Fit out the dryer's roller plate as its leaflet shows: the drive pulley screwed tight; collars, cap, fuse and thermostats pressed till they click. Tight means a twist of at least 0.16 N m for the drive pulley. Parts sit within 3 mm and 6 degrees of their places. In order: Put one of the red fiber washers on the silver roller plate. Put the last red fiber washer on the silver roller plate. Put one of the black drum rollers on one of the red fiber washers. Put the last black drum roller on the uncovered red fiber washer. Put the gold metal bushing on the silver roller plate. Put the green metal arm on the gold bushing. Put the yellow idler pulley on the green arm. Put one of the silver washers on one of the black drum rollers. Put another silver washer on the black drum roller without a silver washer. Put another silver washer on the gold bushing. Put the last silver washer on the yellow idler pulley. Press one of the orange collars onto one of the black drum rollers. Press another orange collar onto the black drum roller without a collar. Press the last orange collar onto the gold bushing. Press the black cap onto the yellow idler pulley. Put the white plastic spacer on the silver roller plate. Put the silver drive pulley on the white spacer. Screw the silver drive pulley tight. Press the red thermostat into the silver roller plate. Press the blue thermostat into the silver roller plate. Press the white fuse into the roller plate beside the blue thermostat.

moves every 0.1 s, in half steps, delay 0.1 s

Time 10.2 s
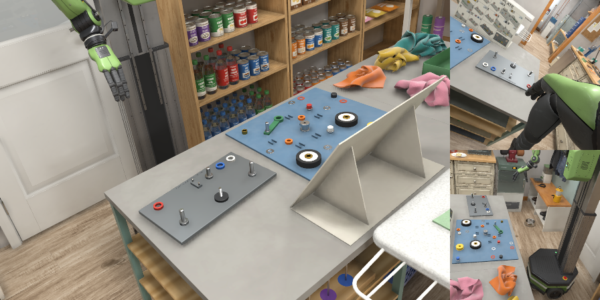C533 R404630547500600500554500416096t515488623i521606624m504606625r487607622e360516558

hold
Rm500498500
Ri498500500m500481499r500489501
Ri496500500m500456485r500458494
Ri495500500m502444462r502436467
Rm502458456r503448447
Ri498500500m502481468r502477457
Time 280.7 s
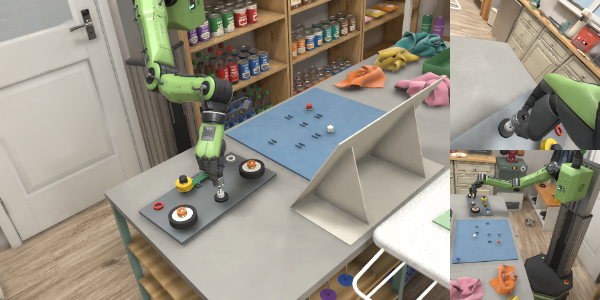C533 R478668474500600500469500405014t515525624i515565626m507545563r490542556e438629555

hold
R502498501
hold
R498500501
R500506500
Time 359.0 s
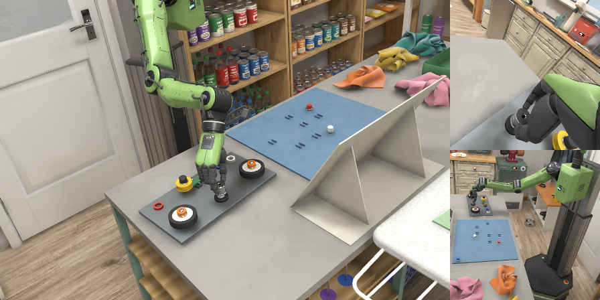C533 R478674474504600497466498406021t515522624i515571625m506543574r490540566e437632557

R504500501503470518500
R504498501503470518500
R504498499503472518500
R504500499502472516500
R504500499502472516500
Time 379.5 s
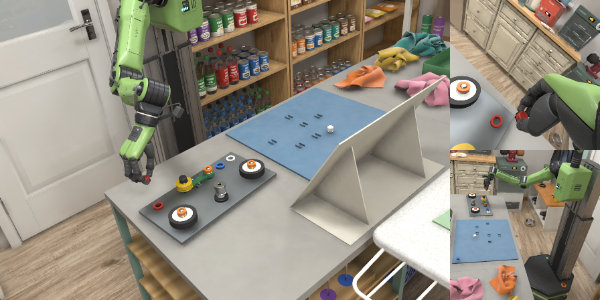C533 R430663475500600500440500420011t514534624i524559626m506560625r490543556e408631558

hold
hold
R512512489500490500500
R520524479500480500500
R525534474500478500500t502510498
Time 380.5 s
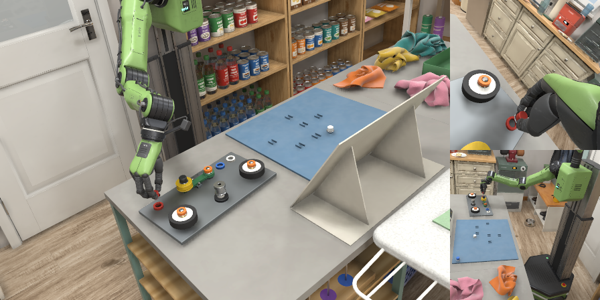C533 R435673470500600501454500411011t515534624i524559626m507560625r490543556e412632559

R501516502m499495498
R500504500497500499500
hold
hold
hold
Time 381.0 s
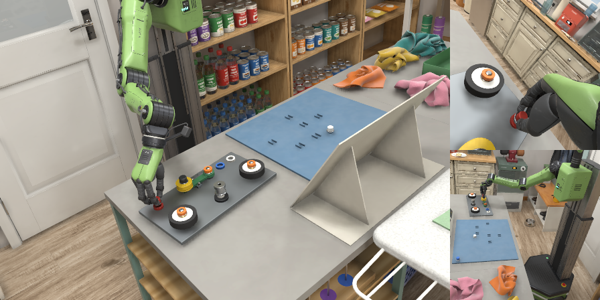C533 R435677470500600500456500410011t515534624i524559626m506560625r490543556e412633560

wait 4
R500508500500498500500
R498514501
R498512501
hold
hold
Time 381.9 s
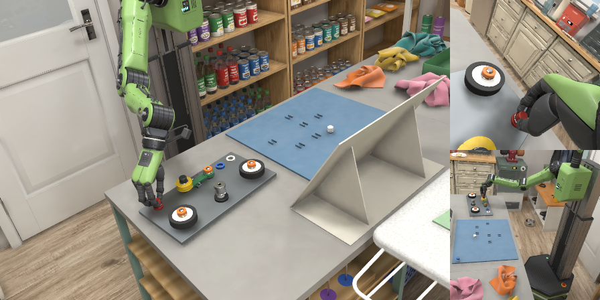C533 R434679470500600500457500410011t515533624i524559626m506559625r490543556e412633560

R500502500t502513496i498492497
R500504500t503518494i497489496m500493497
R500506500t503519494
R500506500i498489496
R498508501t503520493m500493497
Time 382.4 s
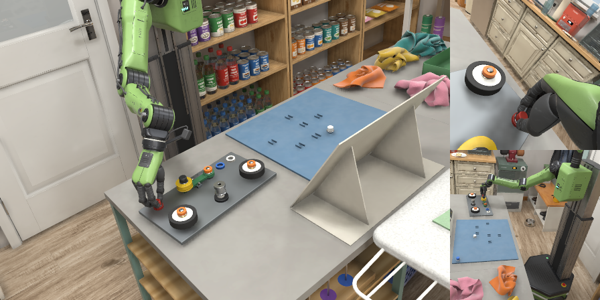C533 R435680470500600500457500410010t515534624i523559626m506559625r490543556e412633560

R498510501t503522492i498487495m500492496
Rt503523491m500491496
R497510499m500492496
R499506498
R499500498
R499498498
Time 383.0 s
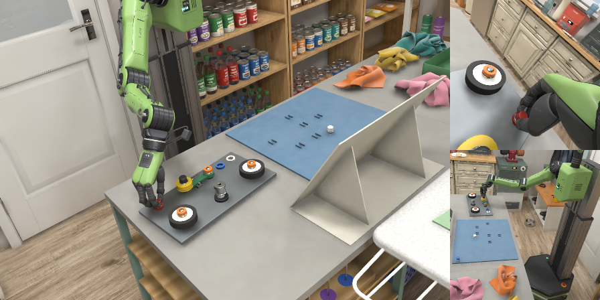C533 R435680470501600500457500410010t516534624i524558625m506559625r490543556e412633560

R499496498
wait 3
R499496498t501512496i498494498m500496498
Rt499500500i500499500m500499500
Rt500499500i500501500m500502500
R500496500t500498500i500503500m500503500
Rt500498500i500504500m500504500
Rt500494499i500509499m500508500r500499502
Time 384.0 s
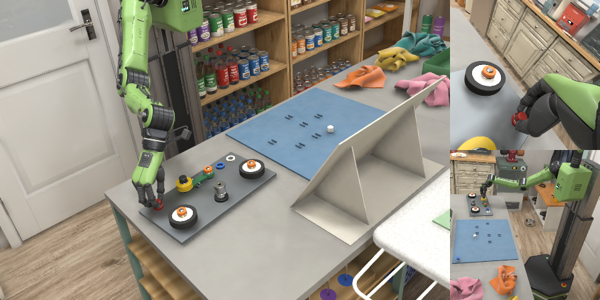C533 R434680470500600500457500410015t515531625i525560626m506560625r490543556e412633560

Rt500493499r500499505
Rt500495500i499505500r500499505
Rt500498500r500499505
Rr500499505
R500488500t500501500r500499505
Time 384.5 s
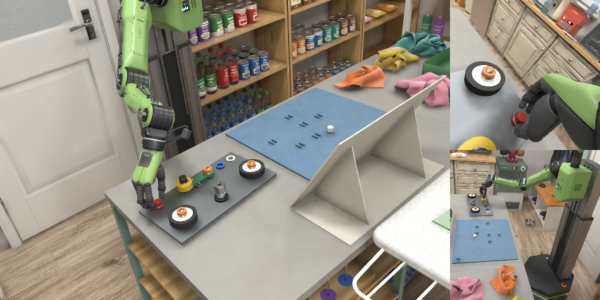C533 R434679470500600500457500410030t515524624i524569625m506568625r490542561e412633560

R500468500500504500500r500499503
R504446507500508500500
R508428523500510500500
R518436547500510500500
R527464572
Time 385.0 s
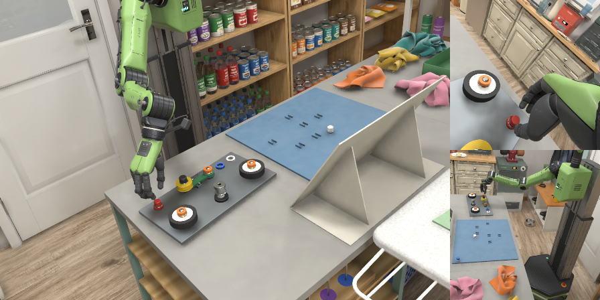C533 R435670472500600499453500412029t515525624i524568625m506568625r490540566e411632559

R535490586503498501500
R536500588503494501500
R527502567503494501500
R515502535
hold
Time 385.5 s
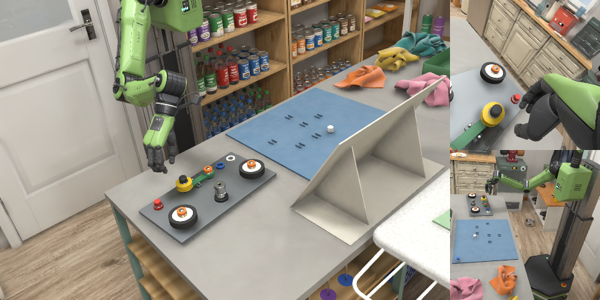C533 R442665492500600500453499412029t515525624i524568625m506568625r490540566e406640567

hold
R502502499500500500500
hold
hold
B497500503
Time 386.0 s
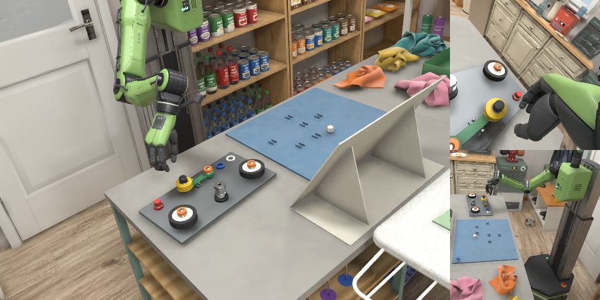C533 R443665492500600500453500412029t515525624i524568625m506568625r490540566e407640567

B490500513
B480499529
R500496504 B469499545
B459498556
R500498504 B452497565
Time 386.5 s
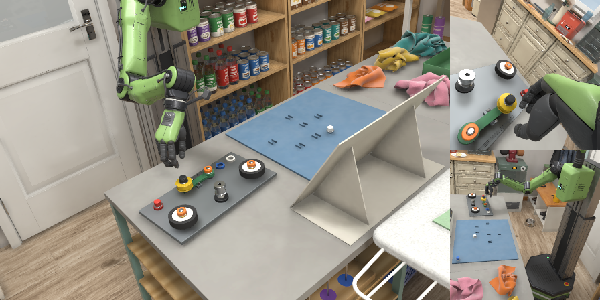C533 R451665498500600500460500408029t515525624i524568625m506568625r490540566e409640570

R499498503500498500500 B447497573
B445496576
R500500500 B445496576
B448496572
B453497563
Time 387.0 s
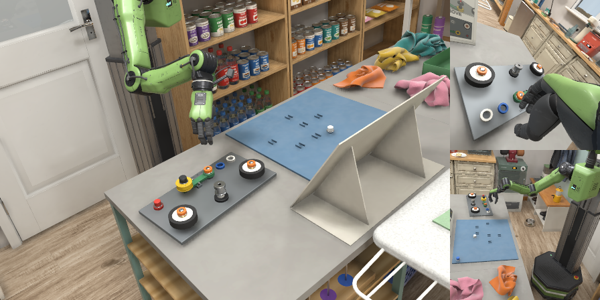C533 R474665528500600500488500401029t515525624i524568625m506568625r490540566e414640586

B461498553
B470499541
R502502498 B481499526
R502502498500502500500 B492499513
R500502496 B505500511
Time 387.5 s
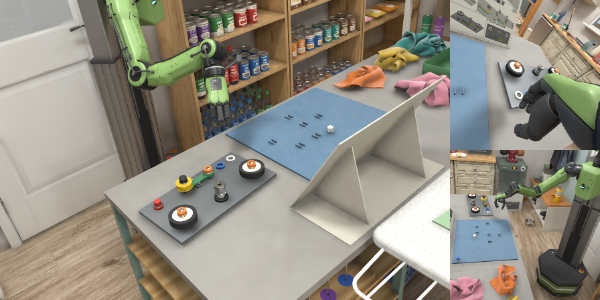C533 R482665545500600500503500400029t515525624i524568625m506568625r490540566e415640593

R502502498 B519500523
B533501541
R510504502 B544502556
R508502502 B553503568
R504500502 B557503573
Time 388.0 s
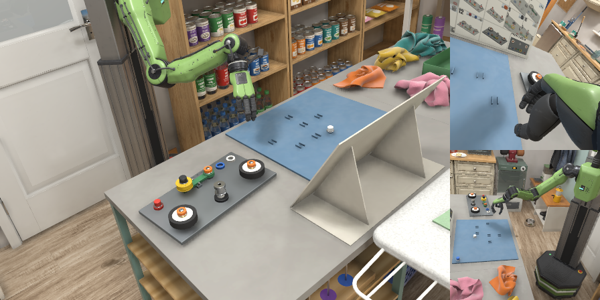C533 R508665553500600500513500401029t515525624i524568625m506568625r490540566e436640594

R502498502 B558504574
B555504571
B550503563
B541502550
B529501535
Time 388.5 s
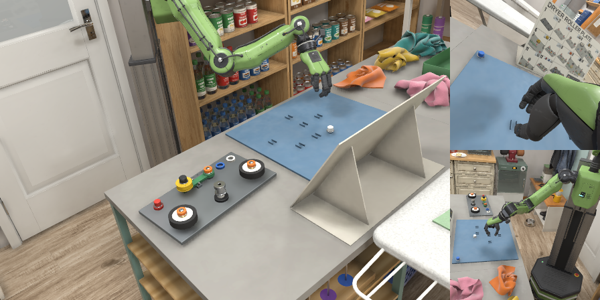C533 R568665584500600500537500407029t515525624i524568625m506568625r490540566e488640605

R494498498 B515501519
B508500502
R493496497 B514500491
B527500483
B541500478
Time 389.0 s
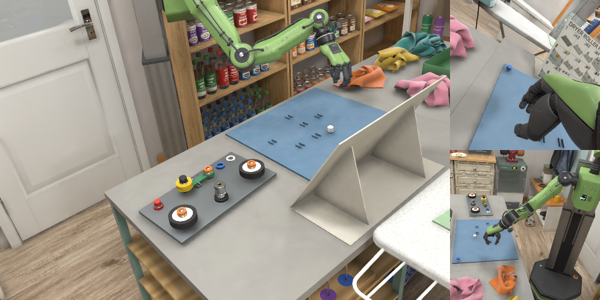C533 R583664592500600500541500409029t515525624i524568625m506568625r490540566e504640609

R510508502 B551499472
B559498466
B564498464
B567498465
B566498465
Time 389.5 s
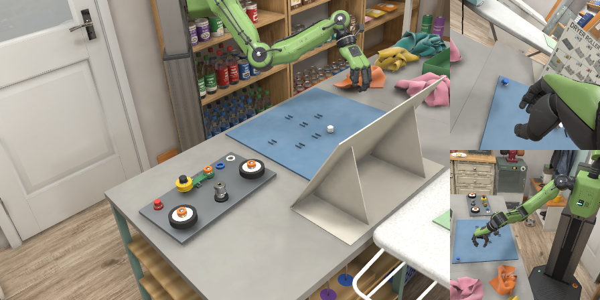C533 R598665581500600500532500405029t515525624i524568625m506568625r490540566e519640606

R502500501 B562498466
B554499471
B544499477
B533499482
R497498504 B520500489
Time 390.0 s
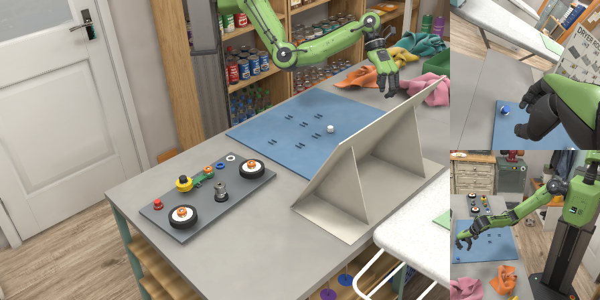C533 R616665567500600500522500402029t515525624i524568625m506568625r490540566e539640600

hold
hold
hold
hold
hold
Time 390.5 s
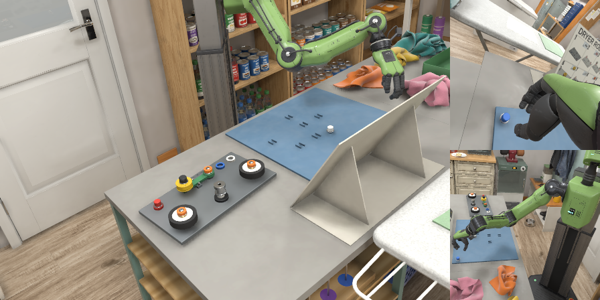C533 R618665564500600500520500402029t515525624i524568625m506568625r490540566e542640599

hold
hold
R514524490500492500500
R530550481500484500500
R527568482500482500500
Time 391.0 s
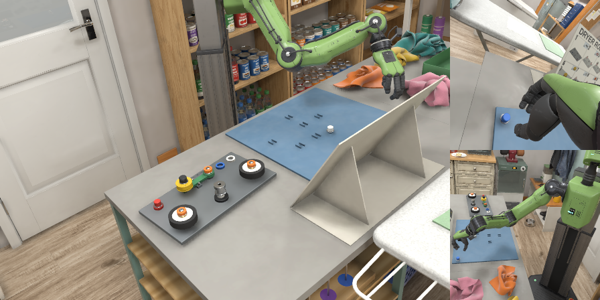C533 R619667564500600500522500402029t515525624i524568625m506568625r490540566e543640599

R514566490500486500500
R502552498500490498500
R498532502498494498500
R498516500
hold
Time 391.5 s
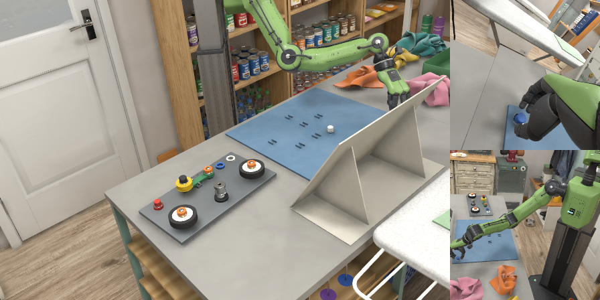C533 R622681561500600500533500405029t515525624i524568625m506568625r490540566e542643602

R502500500500500500500
hold
hold
hold
Rt500505500i500495500m500496500
hold
